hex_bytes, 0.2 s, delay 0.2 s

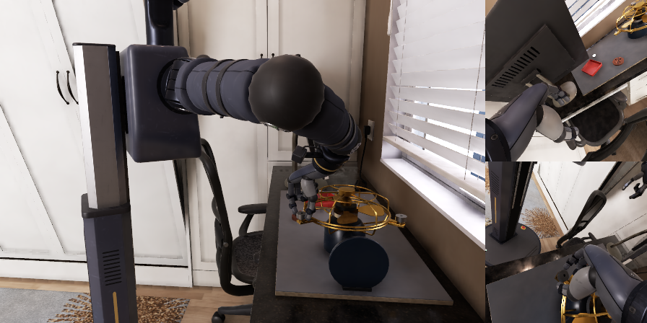R 135 311 776, 0 100 0, -52 -1 85, 17, tips 14 24 124, 15 70 125, 7 43 69, -10 40 60, -22 39 55. L -48 129 1359, 0 100 0, -100 0 8, 56, tips 15 -11 125, 24 -82 125, 6 -82 125, -10 -40 66, -22 -39 59. Base. Camera 454, 0 23 97, 100 2 0

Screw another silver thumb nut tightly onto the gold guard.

8087FC7FA800800800D0480080080080080080080080080080080180E80080080080080080080080080069B800800800800800800800800800800800800800800800800800800
